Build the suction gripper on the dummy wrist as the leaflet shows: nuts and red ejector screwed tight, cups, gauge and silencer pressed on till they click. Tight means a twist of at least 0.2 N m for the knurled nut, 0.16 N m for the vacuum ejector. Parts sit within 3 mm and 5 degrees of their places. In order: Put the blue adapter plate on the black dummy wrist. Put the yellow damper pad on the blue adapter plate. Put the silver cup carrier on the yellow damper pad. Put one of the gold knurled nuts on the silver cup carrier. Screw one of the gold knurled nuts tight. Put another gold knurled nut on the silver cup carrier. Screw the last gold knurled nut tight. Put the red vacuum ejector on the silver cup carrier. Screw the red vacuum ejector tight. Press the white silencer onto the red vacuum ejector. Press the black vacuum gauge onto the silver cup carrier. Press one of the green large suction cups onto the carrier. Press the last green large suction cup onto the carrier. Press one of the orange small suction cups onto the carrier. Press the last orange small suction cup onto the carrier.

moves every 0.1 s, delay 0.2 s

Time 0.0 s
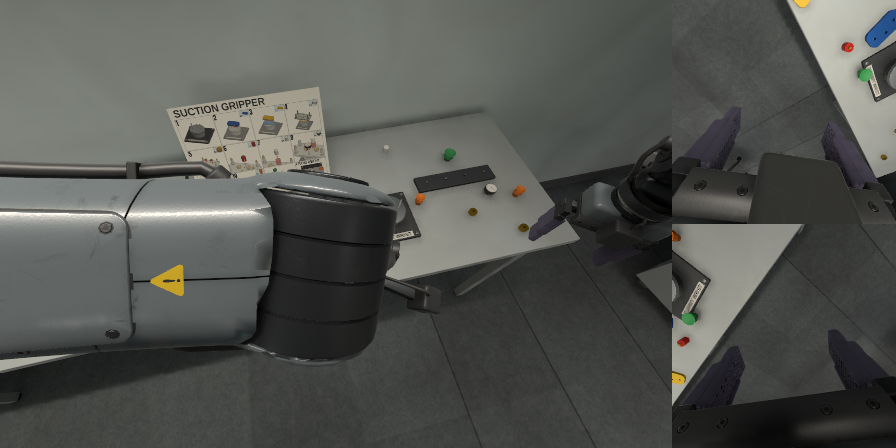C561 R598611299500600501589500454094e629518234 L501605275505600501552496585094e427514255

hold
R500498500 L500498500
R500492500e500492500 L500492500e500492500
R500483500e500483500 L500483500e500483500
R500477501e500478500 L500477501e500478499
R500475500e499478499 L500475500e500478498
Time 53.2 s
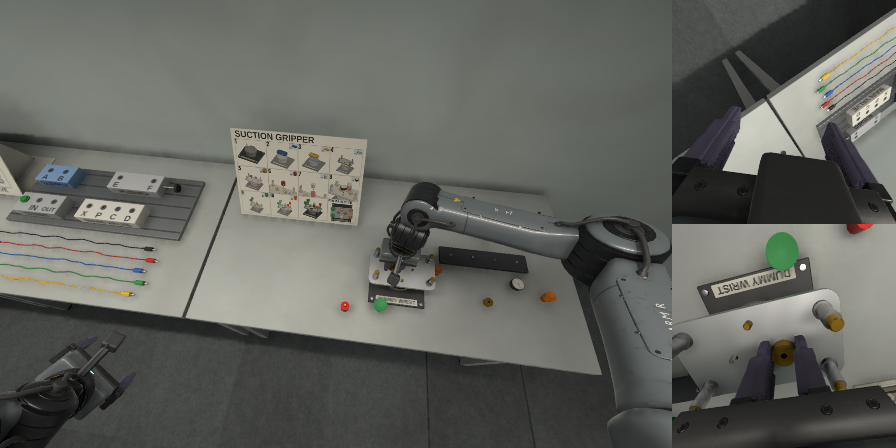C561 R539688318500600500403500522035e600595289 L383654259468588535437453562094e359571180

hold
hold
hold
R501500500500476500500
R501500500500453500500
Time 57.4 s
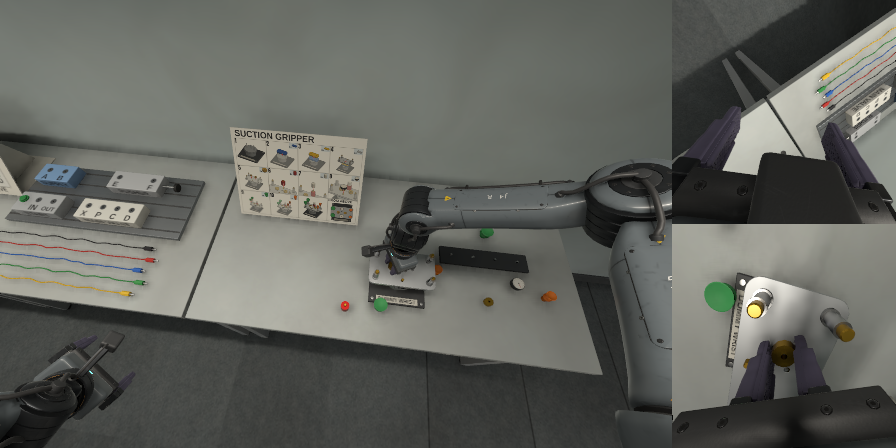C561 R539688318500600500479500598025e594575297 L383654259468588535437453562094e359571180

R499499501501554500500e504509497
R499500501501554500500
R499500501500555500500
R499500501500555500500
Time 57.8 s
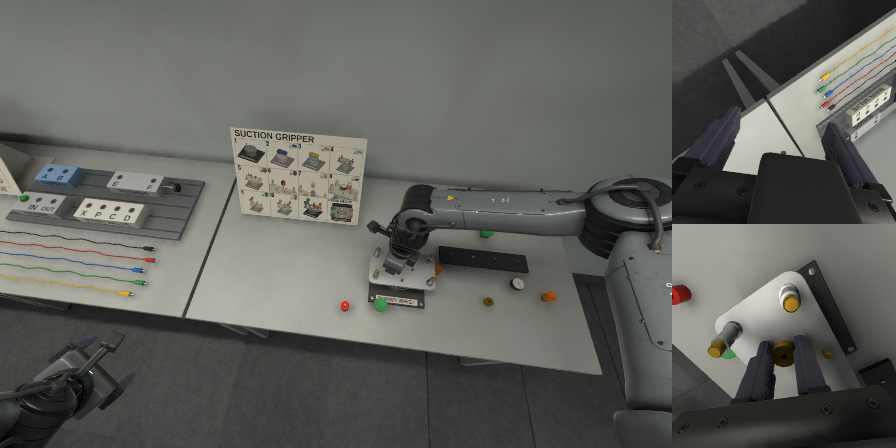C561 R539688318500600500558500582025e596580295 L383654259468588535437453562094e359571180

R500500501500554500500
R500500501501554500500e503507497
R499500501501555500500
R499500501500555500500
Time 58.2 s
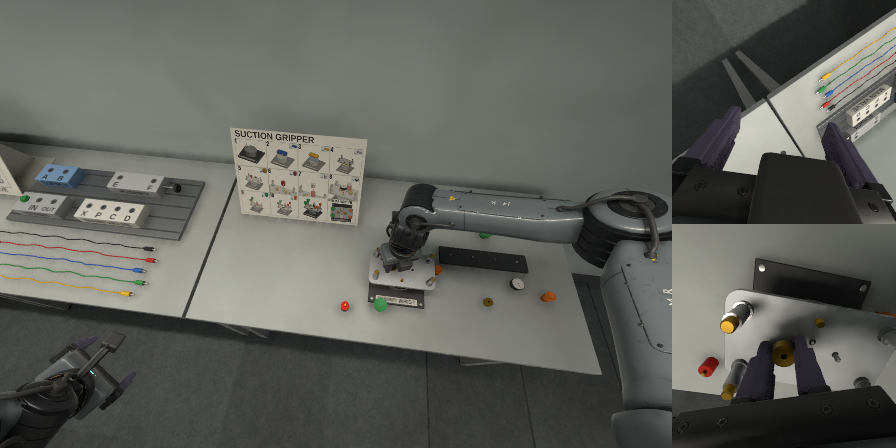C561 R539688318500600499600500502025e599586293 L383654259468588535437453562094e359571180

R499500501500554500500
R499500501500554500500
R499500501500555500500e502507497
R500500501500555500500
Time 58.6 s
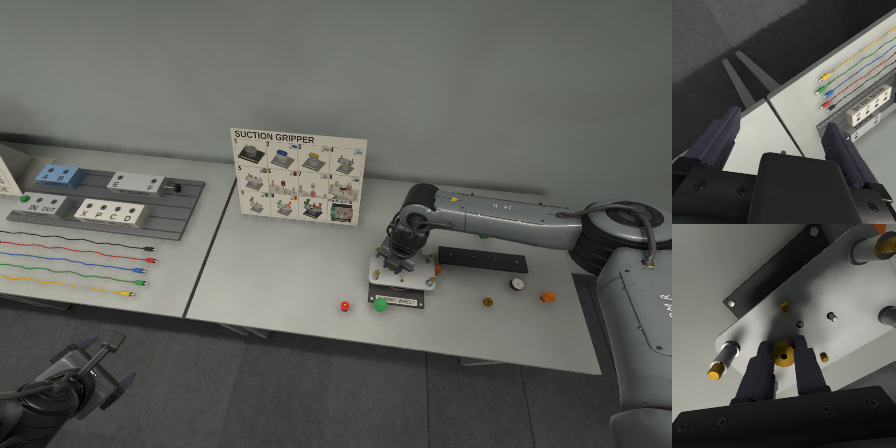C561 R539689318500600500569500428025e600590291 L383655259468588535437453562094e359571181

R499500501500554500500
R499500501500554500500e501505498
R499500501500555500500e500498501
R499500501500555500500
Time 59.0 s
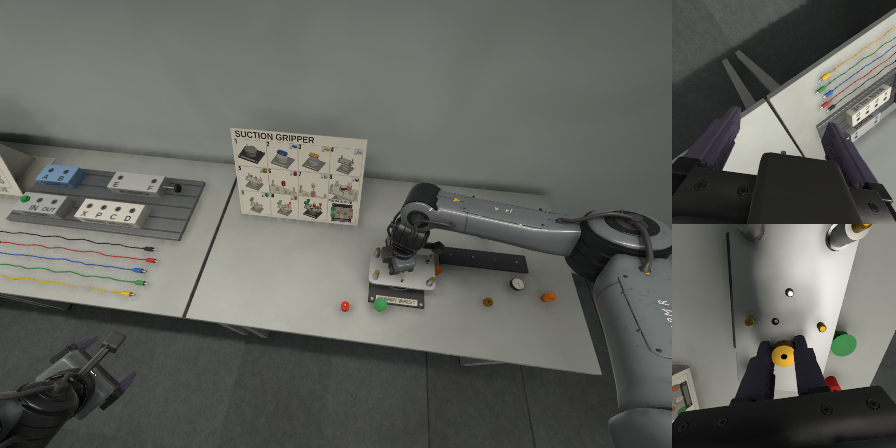C561 R539689318500600500504500400025e600593290 L383655259468588535437453562094e359571181

R499500501500555500500e500500500
R499500501500555500500e499497501
R499500501500554500500
R499500501500554500500
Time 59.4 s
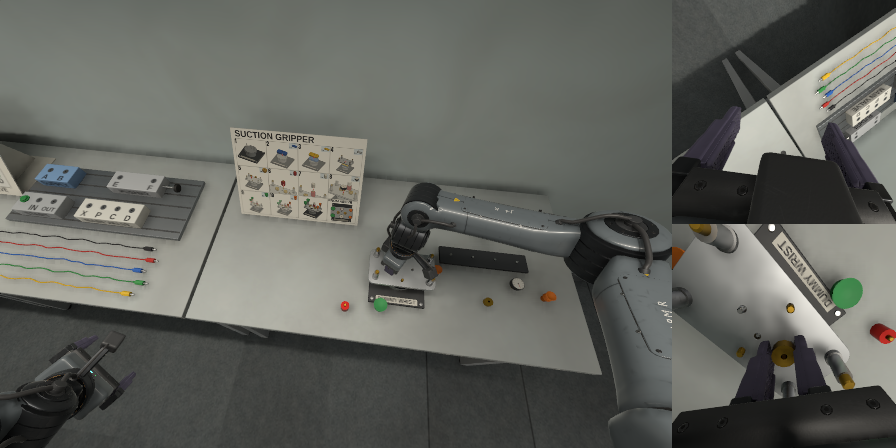C561 R539688318500600500421500438025e600593290 L383654259468588535437453562094e359571180

R499500501500551500510
R499500501500532500508
hold
hold
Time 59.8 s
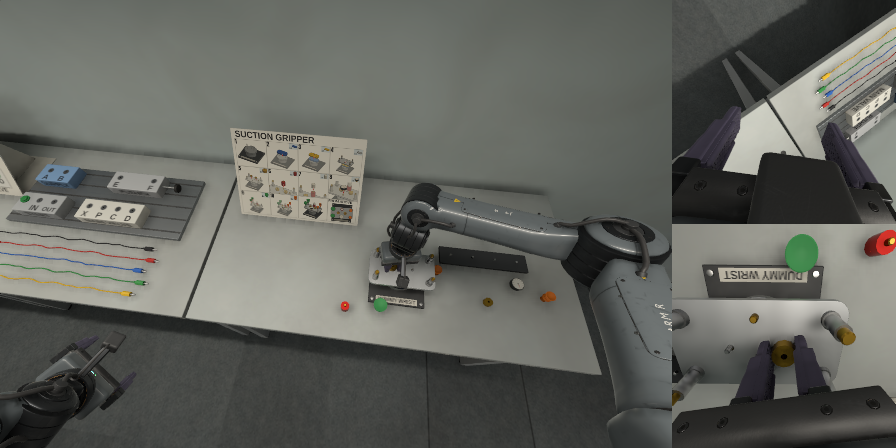C561 R539689318500600500400500509025e601596289 L383655259468588535437453562094e359571181

R500500499500500500500
hold
hold
hold
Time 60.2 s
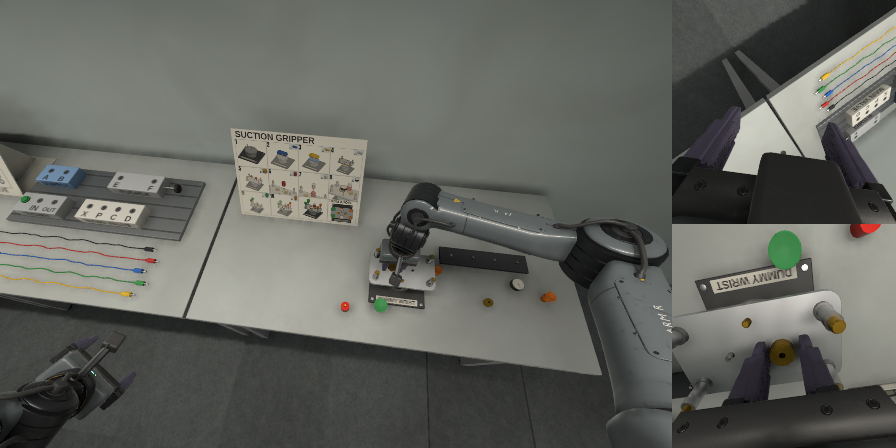C561 R538689318500600500401500513033e601596289 L383655259468588535437453562094e359571180

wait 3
R500500500500476500500e500493503
R500500500500453500500
R501499501500445500500
R500500500500445500500
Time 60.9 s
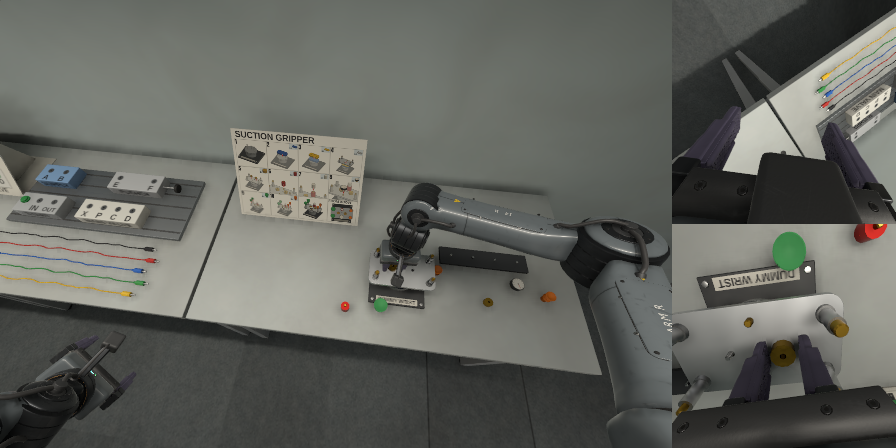C561 R539688318500600500401500488033e600594290 L383654259468588535437453562094e359571180

R500500500500445500500e498490504
R500500500500444500500
R500500501500444500500
R500500500500445500500e498489504
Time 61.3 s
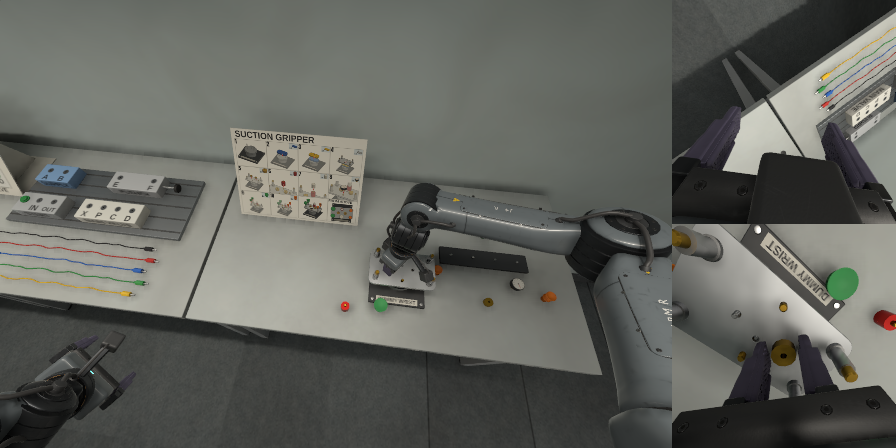C561 R539688318500600500434500425033e600591291 L383654259468588535437453562094e359571180

R500500500500445500500
R500500500500444500500
R500500500500444500500
R500500500500445500500e496489504
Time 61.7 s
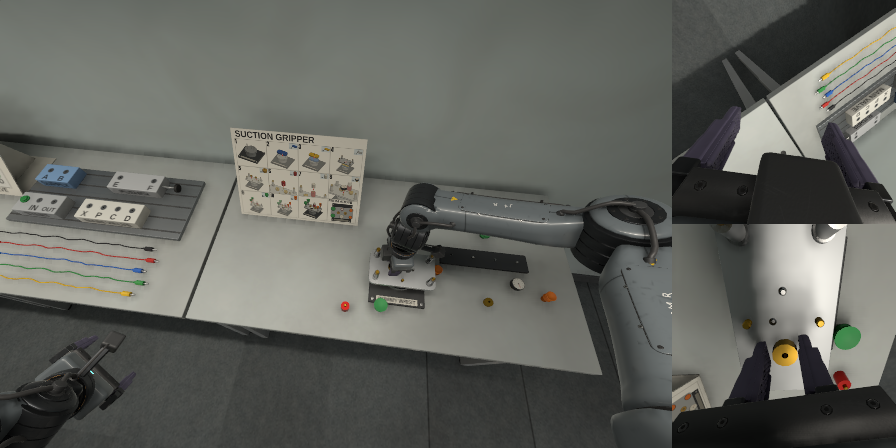C561 R539688319500600500512500401033e599587293 L383654259468588535437453562094e359571180

R500500500500445500500
R500499501500444500500
R500500500500444500500
R500500500500444500500e495486504
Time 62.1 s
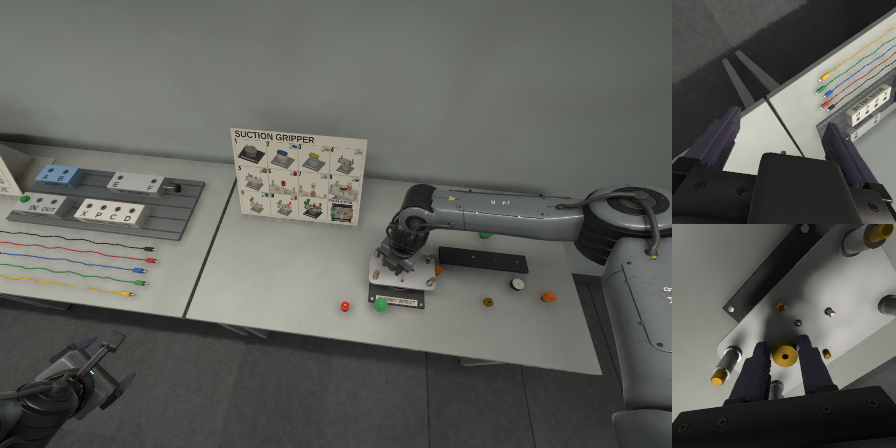C561 R539688319500600500588500453033e597582294 L383654259468588535437453562094e359571180

R499500500500444500500
R499500500500445500500
R500500500500445500500
R501500500500445500500
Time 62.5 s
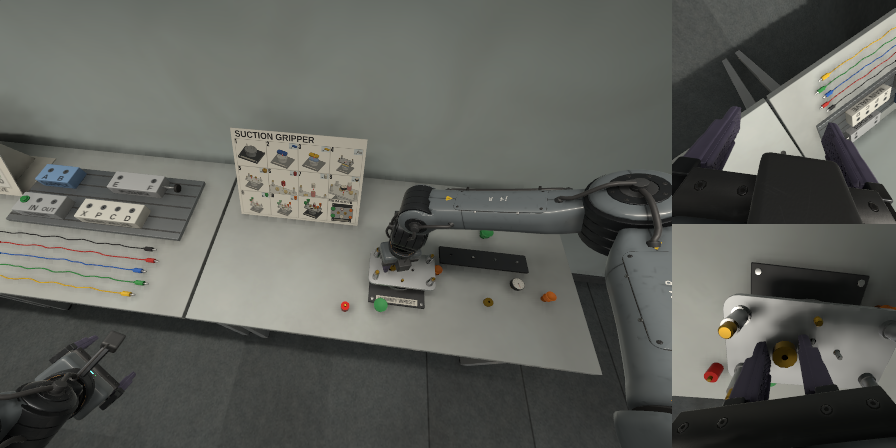C561 R538688319501600500594500535033e594576296 L383654259468588535437453562094e359571180

R500499500500445500500e498495501
R500500499500444500500
R500500500499444500500e502500499
R500500500499445500500
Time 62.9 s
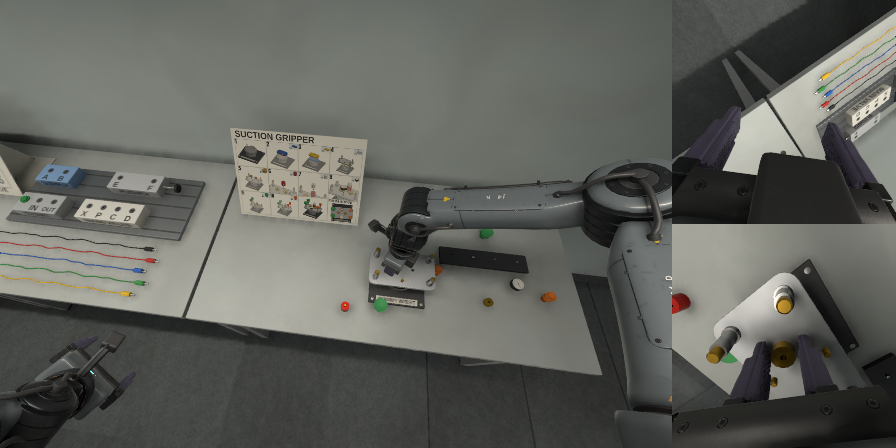C561 R539688319501600500546499589033e593574297 L383654259468588535437453562094e359571180

R500500500500445500500e500501500
R500499500500448500467
R501500499500468500500
hold
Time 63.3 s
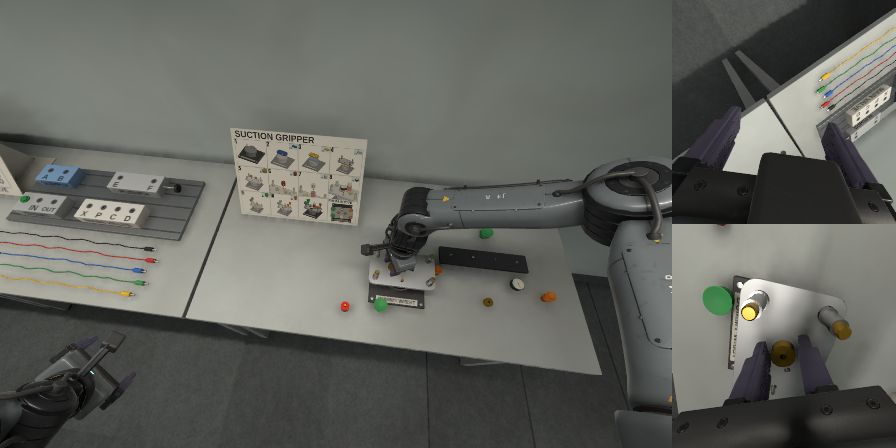C561 R538688318500600500455500589033e593573297 L383654259468588535437453562094e359571180

R500501500
R500501500500500500500
R499500501
hold
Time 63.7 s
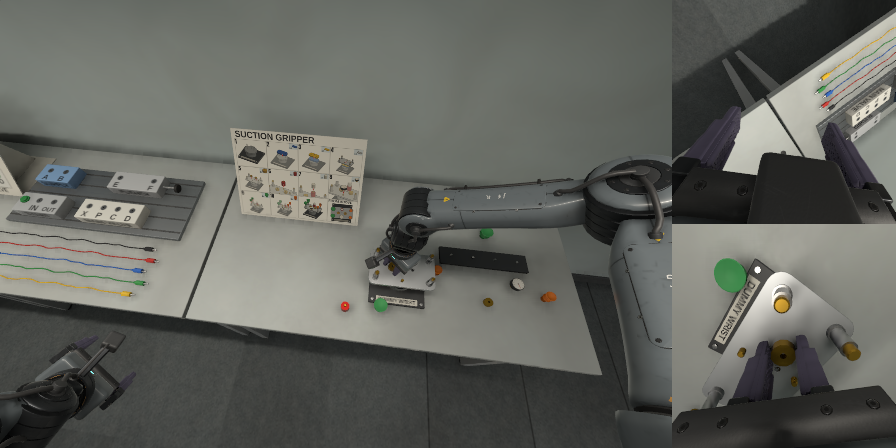C561 R539688318500600500439500579025e592573297 L383655259468588535437453562094e359571180

hold
R499500501500523500500
R499500501500547500500
R499500501500556500500
R499500501500556500500
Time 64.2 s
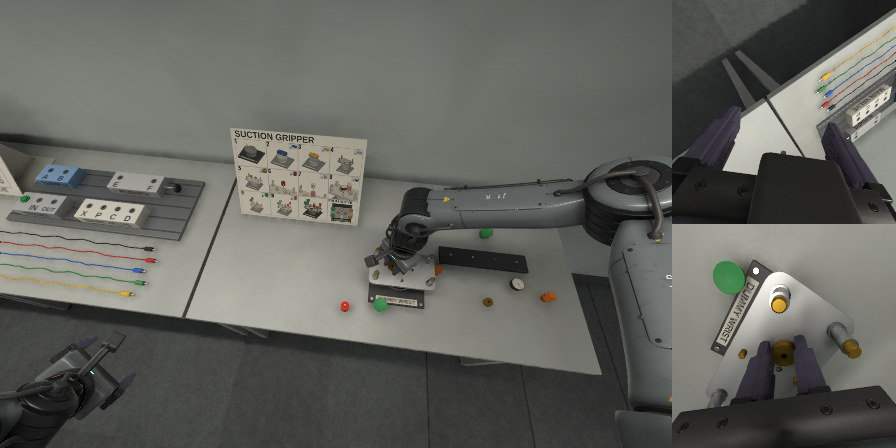C561 R539688318500600500459500591025e594575297 L383655259468588535437453562094e359571180

R499500501500556500500
R499500501501557500500
R499500501501557500500e504509497
R499500501501556500500
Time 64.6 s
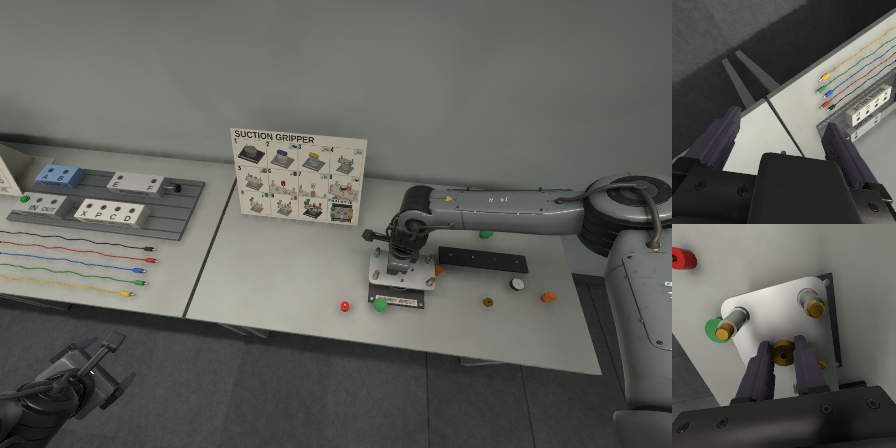C561 R539688318501600500541500591025e596581295 L383654259468588535437453562094e359571180

R499500501501555500500
R499500501501556500500
R499500501501556500500
R499500501500556500500e503507497
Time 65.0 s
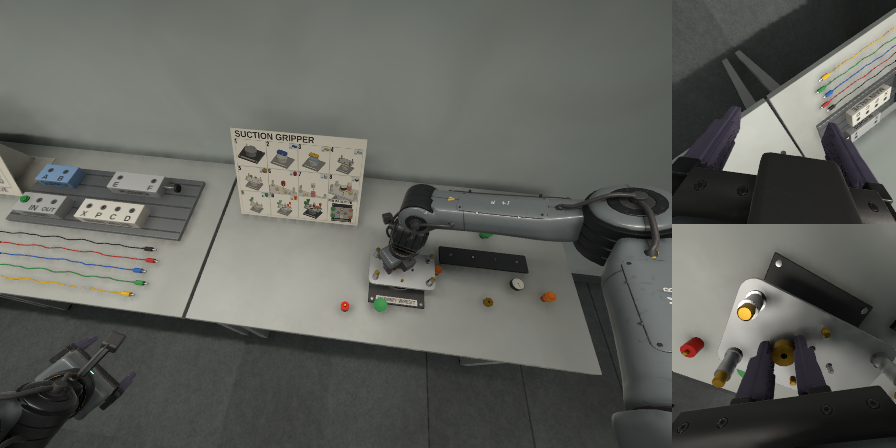C561 R539688318500600500596500529025e598585293 L383654259468588535437453562094e359571180

R499500501500555500500
R500500501500555500500
R500500501501556500500
R500500501501556500500
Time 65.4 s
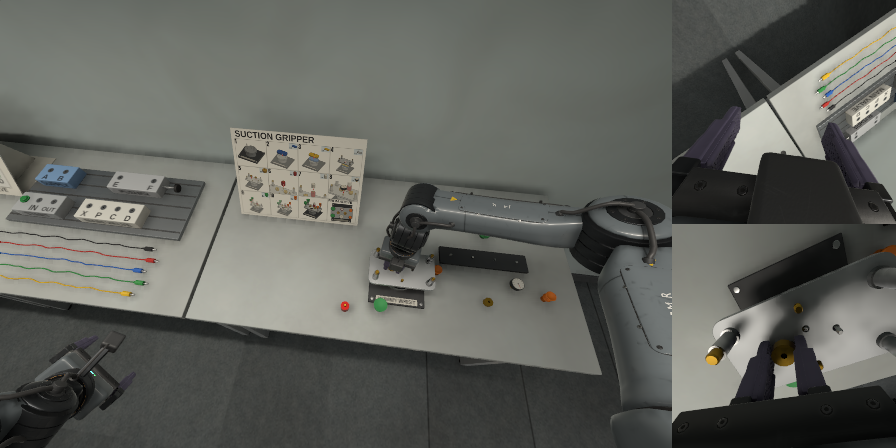C561 R539688318500600499585500448025e599589292 L383654259468588535437453562094e359571180

R500500501500556500500
R500500501500556500500e502506497
R500500501500556500500e500499500
R500500501500555500500e500497501
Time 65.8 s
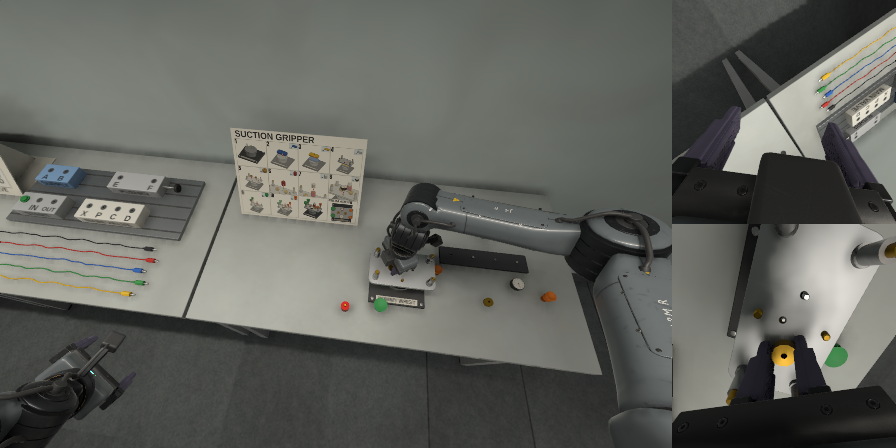C561 R539688318500600500517500401025e600593290 L383654259468588535437453562094e359571180

R500500501500555500500
R500500501500556500500e500501500
R500500501500556500500e500499500
R499500501500555500500
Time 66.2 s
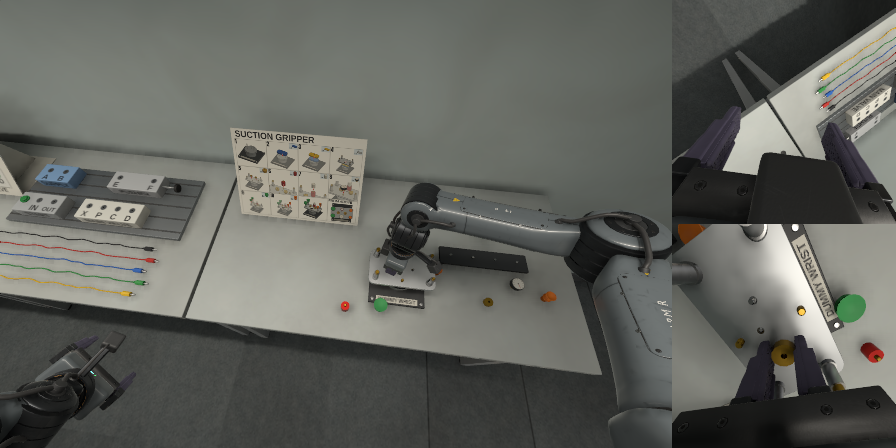C561 R539688318500600500437500422025e600593290 L383654259468588535437453562094e359571180

R499500501500555500500
R499500501501552500510e501508497
R499500501501533500508
hold
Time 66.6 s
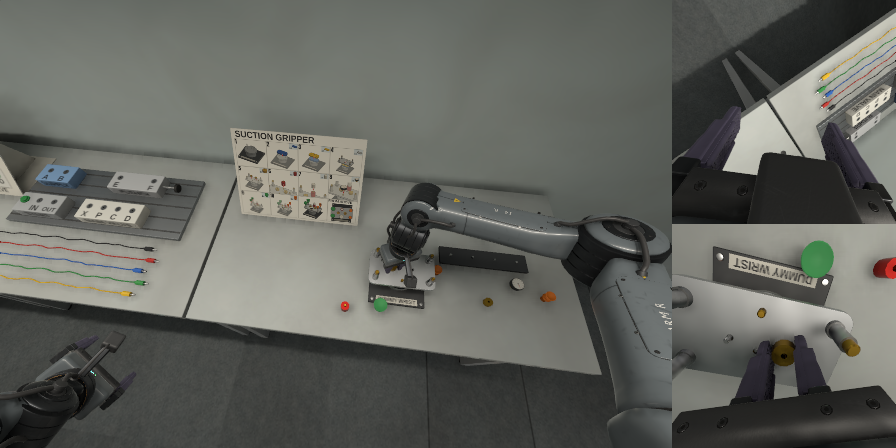C561 R539689318500600500400500494025e601596289 L383655259468588535437453562094e359572181

hold
R499500501500500500500
hold
hold
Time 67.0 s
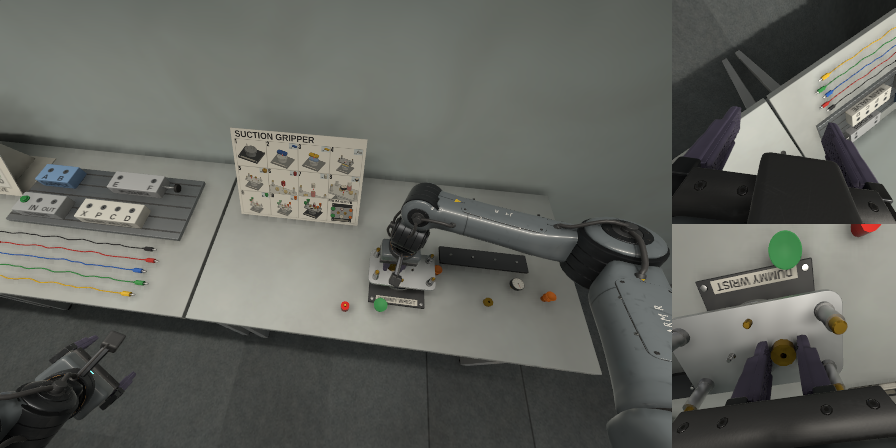C561 R539688319500600500401500514033e601596289 L383654259468588535437453562094e359571180

hold
hold
R501500500500476500500
R501500500500453500500e500491503
R500500500500445500500
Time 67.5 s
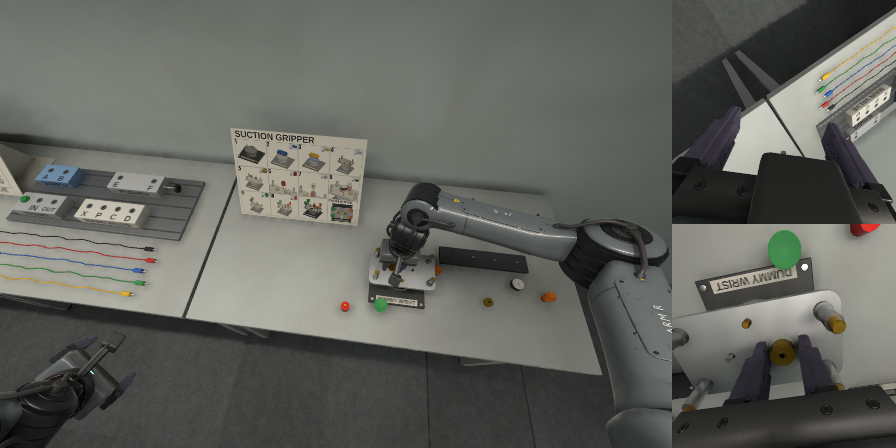C561 R539689318500600500400500509033e601596289 L383654259468588535437453562094e359571180

R500500500500445500500
R500500499500444500500
R500500500500444500500e498491504
R500500501500445500500
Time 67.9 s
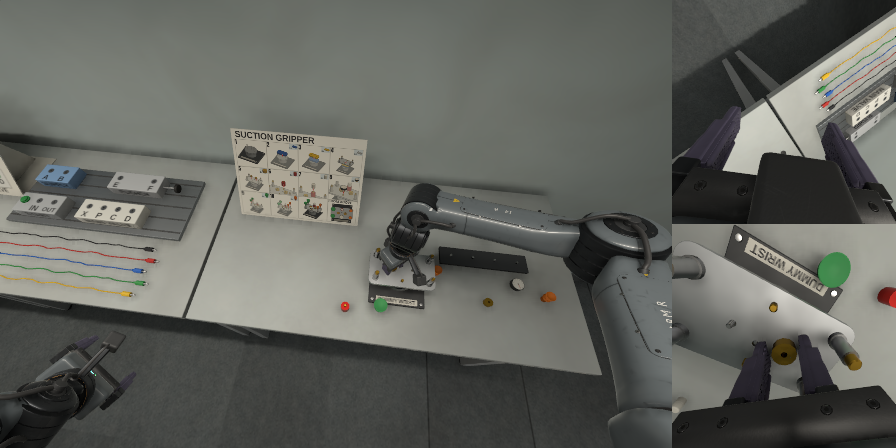C561 R539689319500600500419500441033e600593290 L383655259468588535437453562094e359571180

R500500500500445500500
R500500499500444500500e496489505
R500500500500444500500
R500500501500444500500
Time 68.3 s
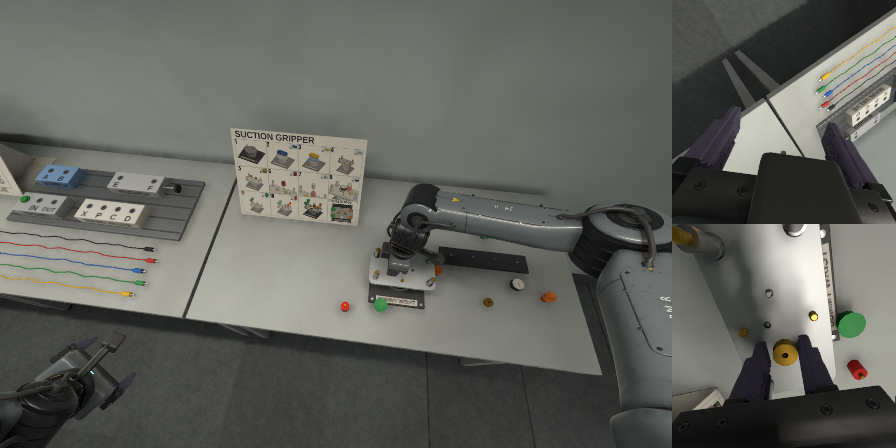C561 R539689318500600500501500400033e599588292 L383654259468588535437453562094e359571180

R500500500500445500500
R499500500500445500500e494488505
R500500500500444500500
R500499501500444500500
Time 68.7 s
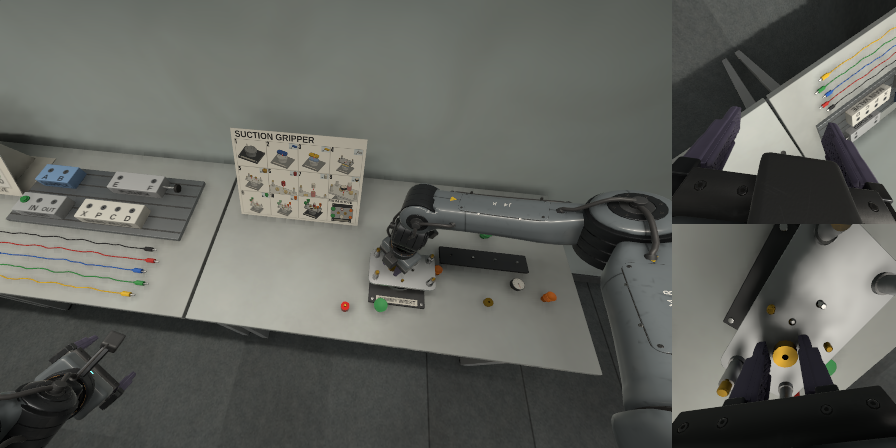C561 R539689318500600500576500435033e597583294 L383654259468588535437453562094e359571180

R500500500500445500500
R499500500500445500500
R500500499500444500500e494487504
R500500500500444500500
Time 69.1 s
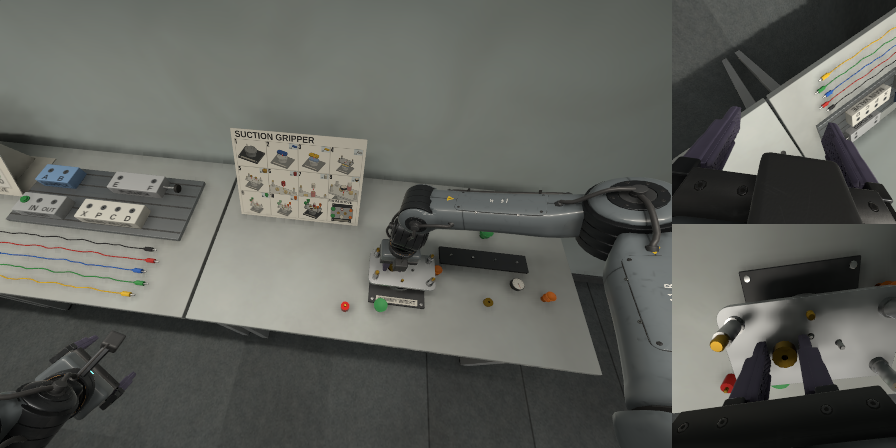C561 R539689319500600500599500513033e595579295 L383654259468588535437453562094e359571180

R501500500500444500500
R500500500500445500500e498495501
R499499500500445500500
R500500499500445500500e500500500
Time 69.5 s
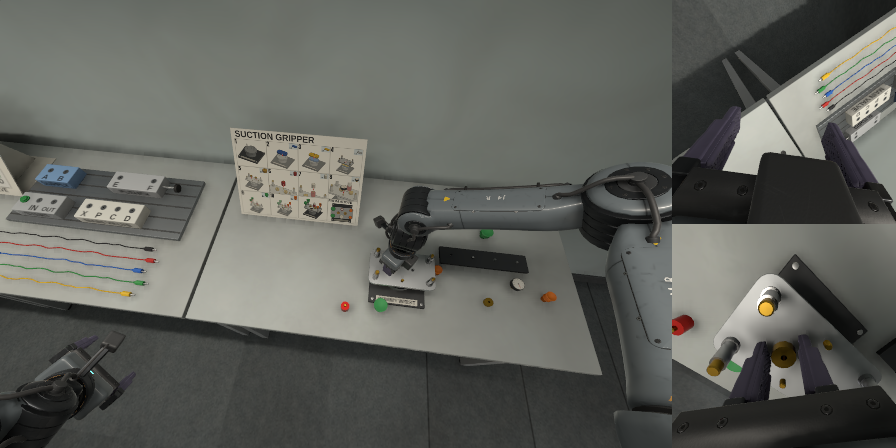C561 R539689318501600500564500577033e593575297 L383654259468588535437453562094e359571180

R500500500500444500500
R501500500500444500500e500501500
R500499501500448500467
R500500500499469500500
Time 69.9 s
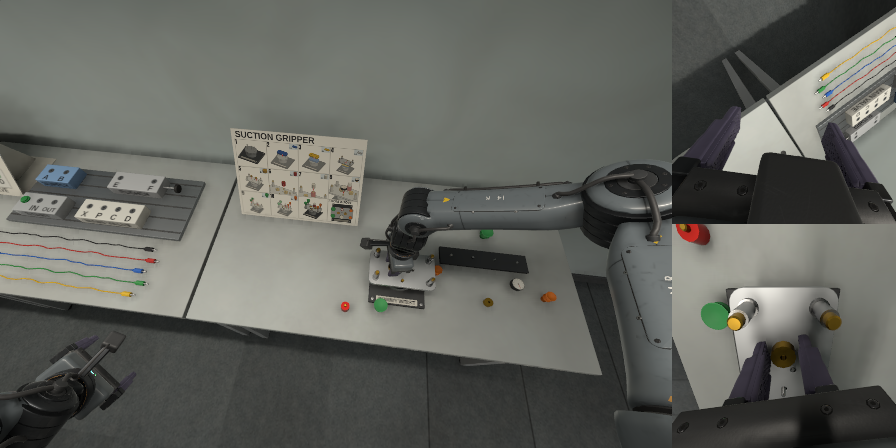C561 R539689318501600500485500599033e593574297 L383655259468588535437453562094e359571180

R500500500500489500500
hold
R500500500500500500500
R499500501
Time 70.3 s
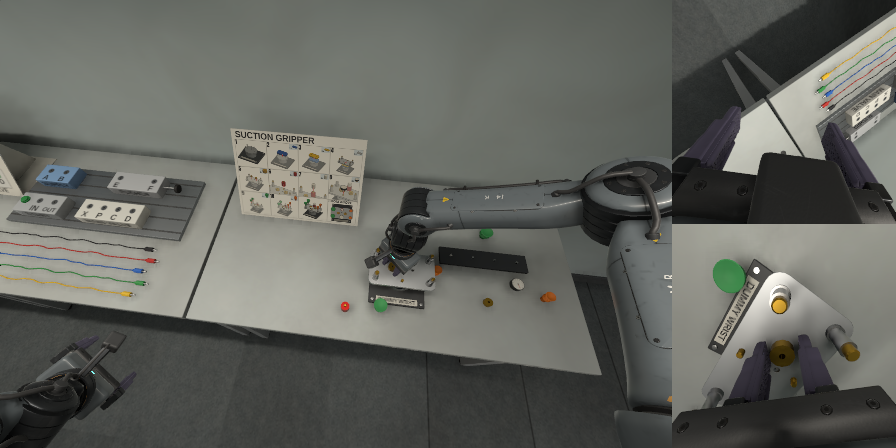C561 R539689318500600500439500579026e592573297 L383655259468588535437453562094e359571180

hold
hold
R499500501500524500500
R499500501500547500500
R499500501500556501500
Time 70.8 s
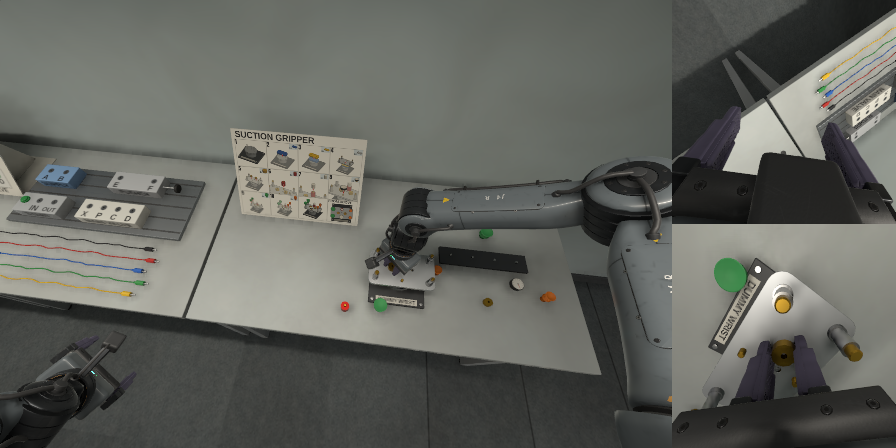C561 R539689318501600500443500582025e592573297 L383655259468588535437453562094e359571181

R499500501500557501500
R499500501500556500500
R499500501500555500500
R499500501501556500500
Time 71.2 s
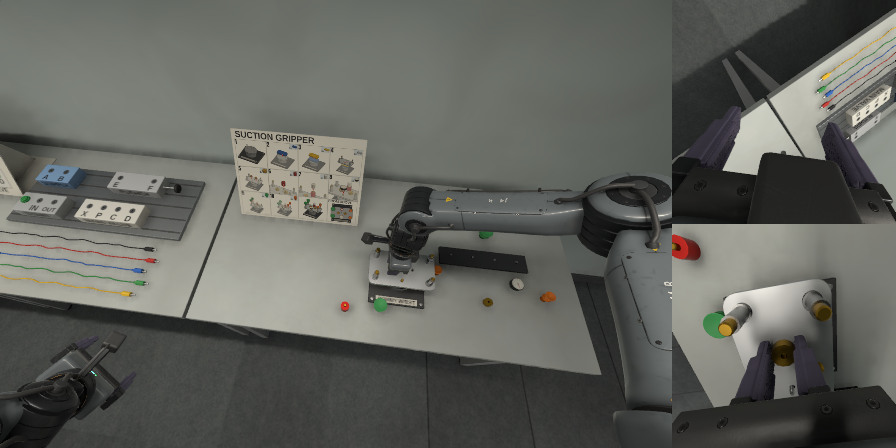C561 R539689318500600500532500595025e596580295 L383655259468588535437453562094e359571181

R499500501501556500500
R499500502500556500500
R499500502500556500500e503509497
R499500502501555500500
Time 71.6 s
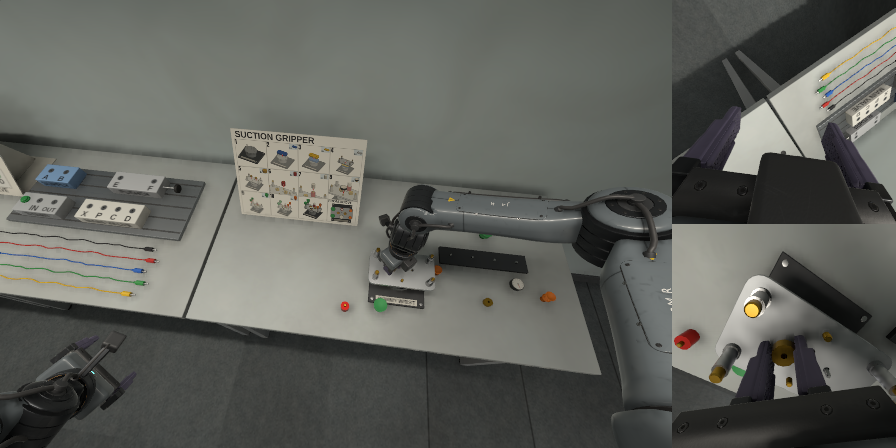C561 R539689318500600499593500538025e598586293 L383655259468588535437453562094e359571181

R499500502501555500500
R500500502501556500500
R500500501501556500500e502507497
R500500501500556500500
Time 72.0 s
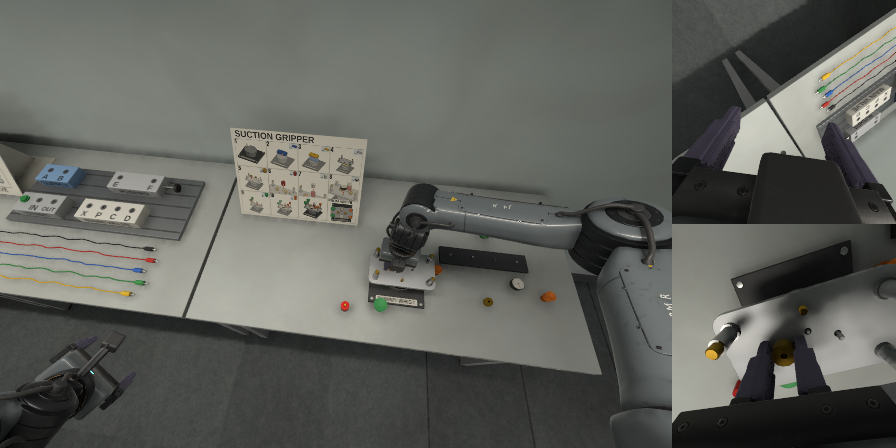C561 R539689318500600499594500466025e599588292 L383654259468588535437453562094e359571181

R500500501500556500500
R500500501500556500500
R500500501500556500500e501508497
R500500501500555500500e499499501
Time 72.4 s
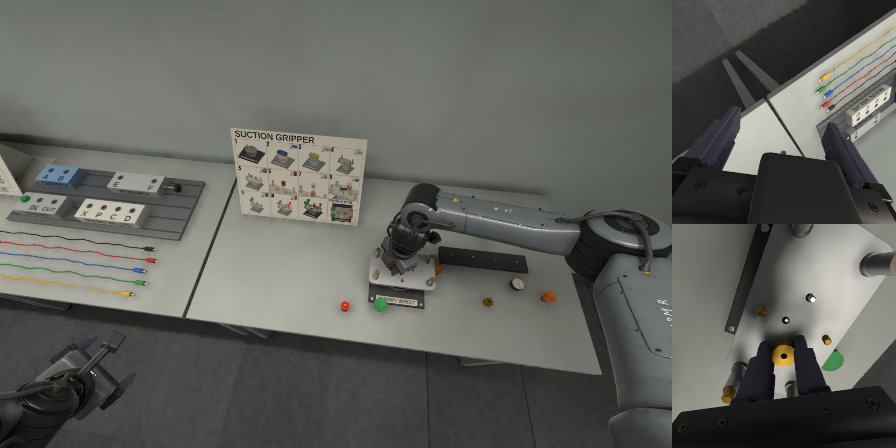C561 R539689318500600500526500404025e600593290 L383655259468588535437453562094e359571181

R500500501500555500500
R500500501500556500500e500500500
R500500501500556500500e498497502
R500500501500555500500
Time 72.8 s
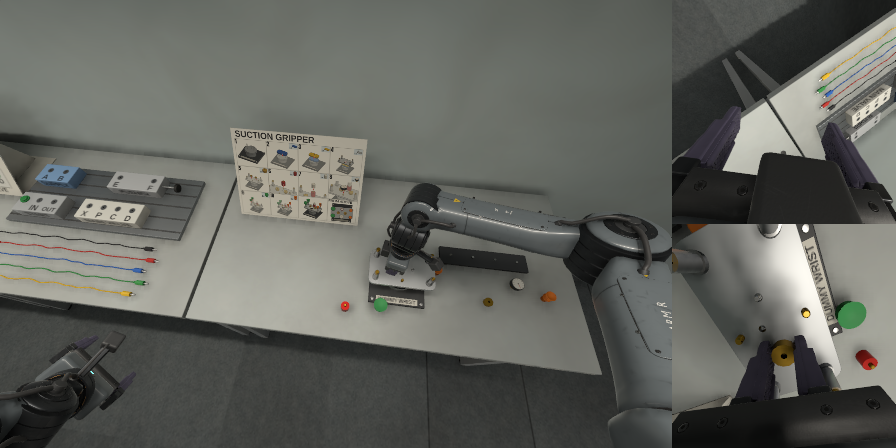C561 R539689318500600500455500411025e601594290 L383654259468588535437453562094e359571180

R500500501500556500500
R500500501500556500500e501507497
R499500501500552500510
R499500501500532500508
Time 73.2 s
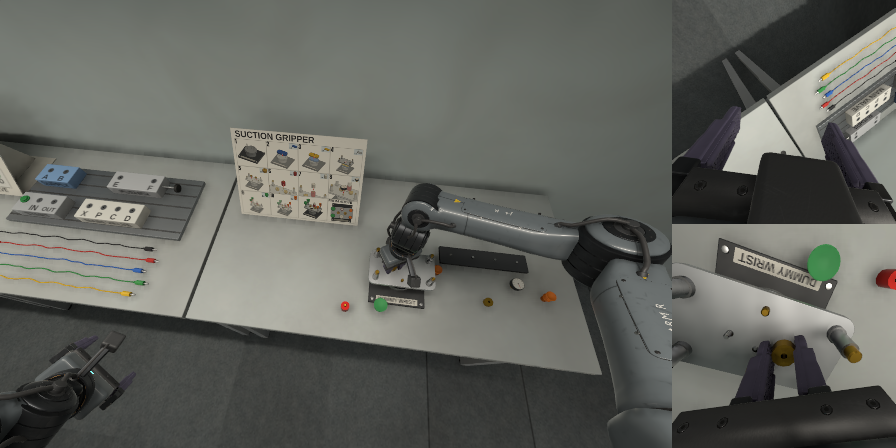C561 R539689318500600500401500486025e601595289 L383654259468588535437453562094e359571181

R499500501500511500500
hold
hold
hold
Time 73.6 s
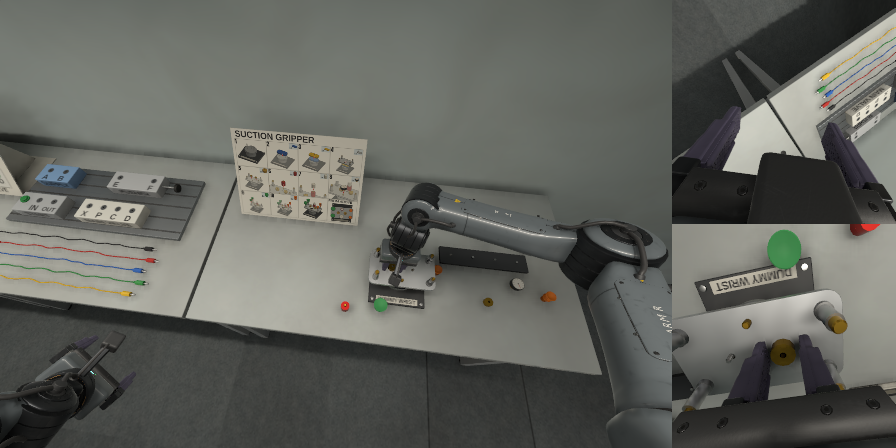C561 R538689319500600500401500514033e601597288 L383654259468588535437453562094e359571180

hold
hold
R500500499500477500500
R500500499500453500500e499485506
R501500500500445500500e498480508
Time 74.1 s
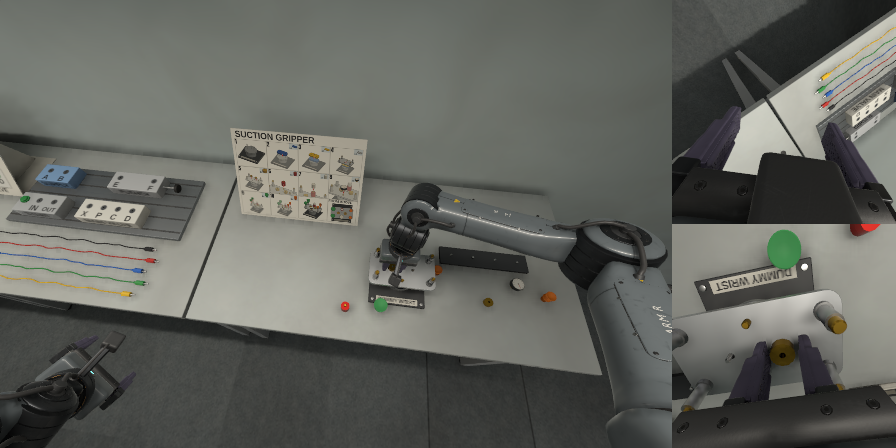C561 R539689318500600500400500509033e601597288 L383654259468588535437453562094e359571180

R501499501500444500500
R500500500500445500500
R500500500500444500500e497490504
R500500500500444500500
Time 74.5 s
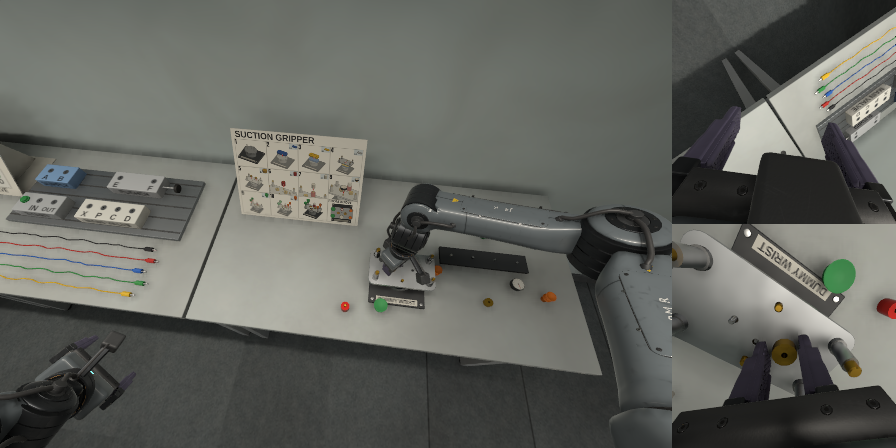C561 R539689318500600500433500426033e600590291 L383654259468588535437453562094e359571180

R500500501500445500500
R500500500500445500500
R500500500500444500500
R500500500500444500500
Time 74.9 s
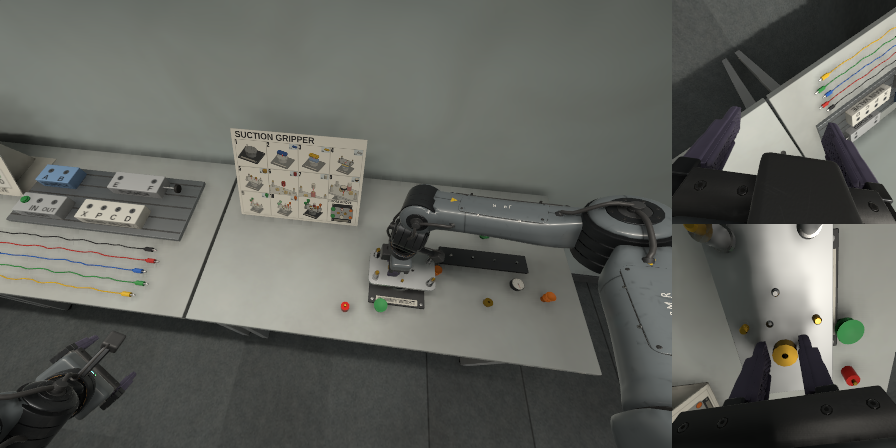C561 R539689318500600500511500401033e599586293 L383655259468588535437453562094e359571180

R499500500500445500500
R500500500500444500500
R500499500500444500500e496488504
R500499500500445500500
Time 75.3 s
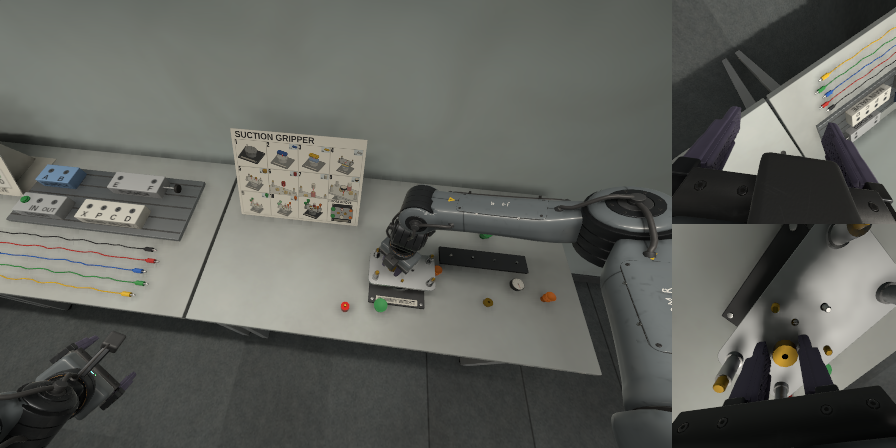C561 R539689319500600500582500443033e597583294 L383655259468588535437453562094e359571180

R499500500500445500500
R500500500500444500500e494487504
R500500500500444500500
R500500501500445500500
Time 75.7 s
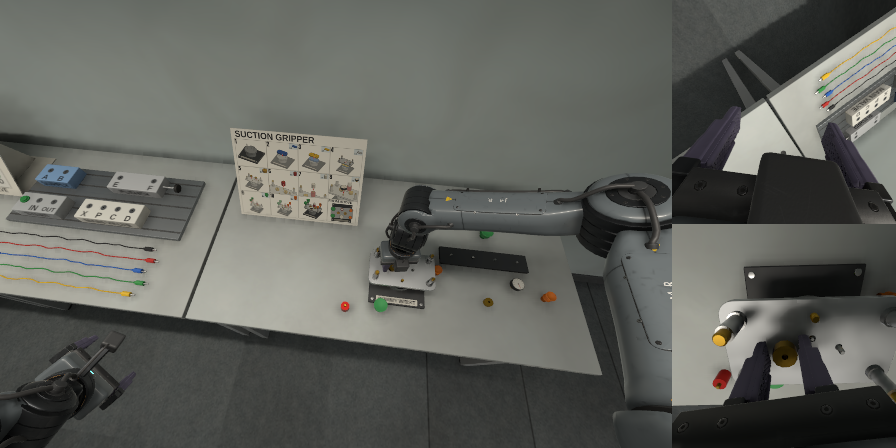C561 R538689318500600500597500524033e595577296 L383654259468588535437453562094e359571180

R500500500500445500500
R500500500500445500500e500498500
R500500500500444500500
R500500499500444500500e500501500
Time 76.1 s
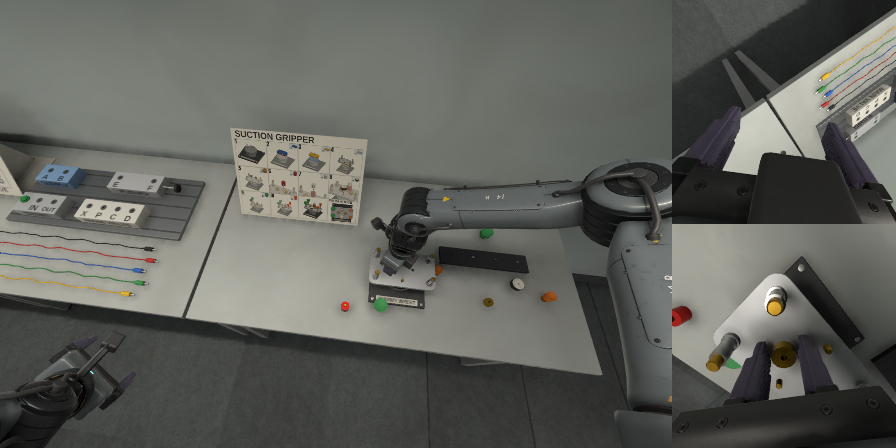C561 R539689319501600500556500583033e593574297 L383654259468588535437453562094e359571180

R500499500500444500500
R501500500499445500500e502501499
R500500500500448500467
R500501499500468500500
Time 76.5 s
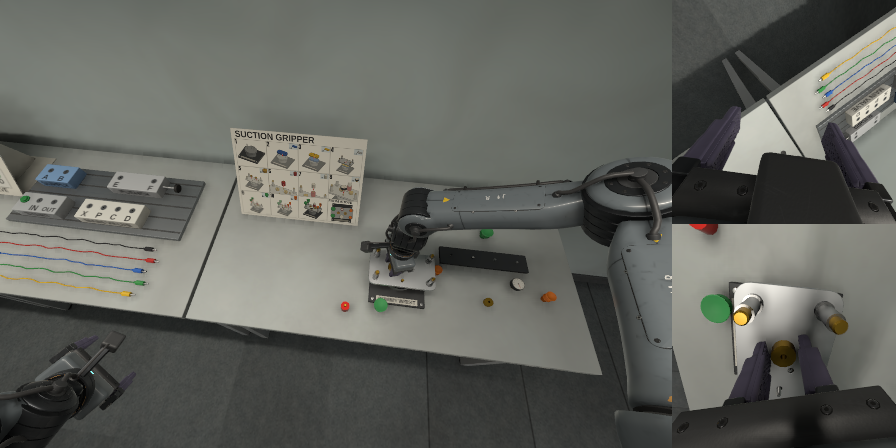C561 R539689319500600500465500594033e593574297 L383655259468588535437453562094e359571180

R499500500500489500500
hold
hold
hold
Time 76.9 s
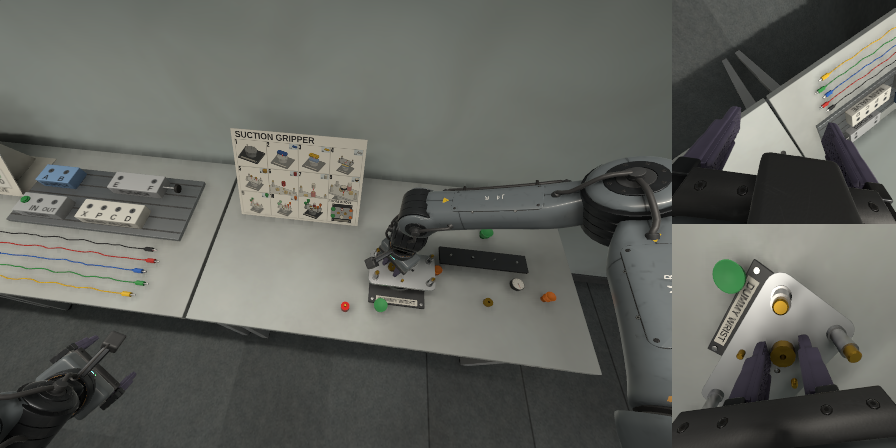C561 R539689318500600500440500580025e592573297 L383655259468588535437453562094e359571181

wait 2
R499500501500524500500
R499500501500548500500
R499500501500556500500
R499500501500557500500
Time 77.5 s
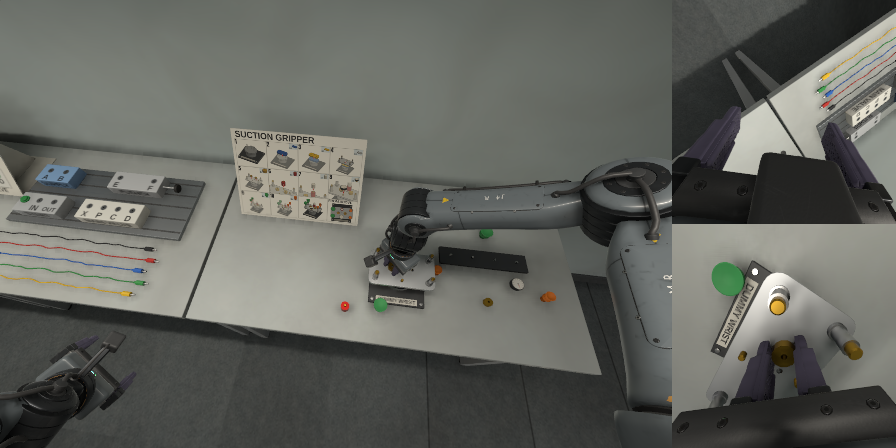C561 R539689318501600500461500592025e593576297 L383655259468588535437453562094e359571180

R500500501501557500500
R500500501501557500500
R500500501501557500500
R499500501501556500500
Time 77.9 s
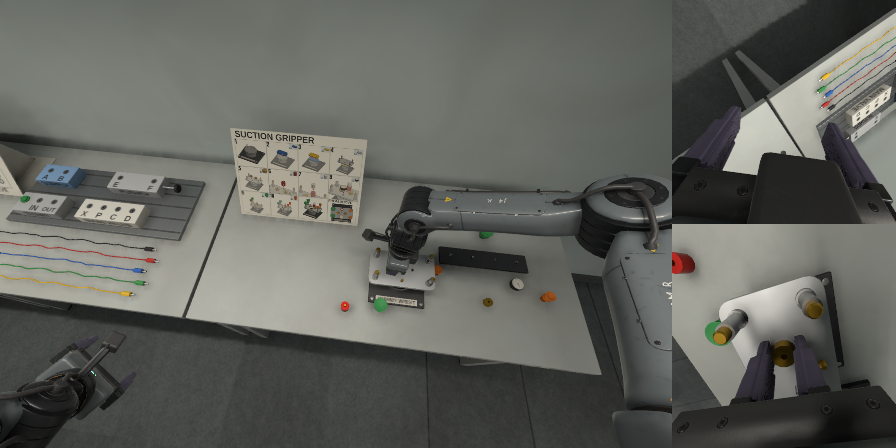C561 R539689318501600500535500594025e596580295 L383655259468588535437453562094e359571180

R499500501500556500500
R499500501500557500500e503508497
R500500501501557500500
R500500501501556500500
